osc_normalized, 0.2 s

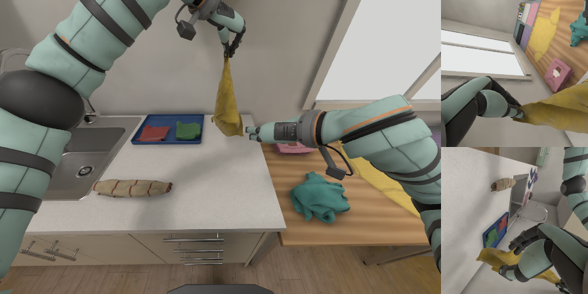R 450 -108 1135, 82 0 -58, 0 100 0, 30, tips 12 18 105, 18 61 105, 3 61 105. L 601 -23 1282, 56 1 -83, -19 98 -11, 0, tips 11 -35 106, 14 -44 106, 2 -39 105. Base. Head 0 35. Camera 154 -1 1364, 73 0 -68, 0 -100 0

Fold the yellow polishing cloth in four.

[0.000, 0.000, 0.000, 0.000, 0.000, 0.000, 0.25, 0.000, 0.000, 0.000, 0.000, 0.000, 0.000, 0.000, 0.000, 0.000, 0.002, -0.005, 0.002, -0.109, 0.014, 0.175, 1.00, 0.000, 0.000, 0.000, 0.000, 0.000, 0.000, 0.000, 0.000, 0.000, 0.000, 0.000, 0.000, 0.000, 0.000]
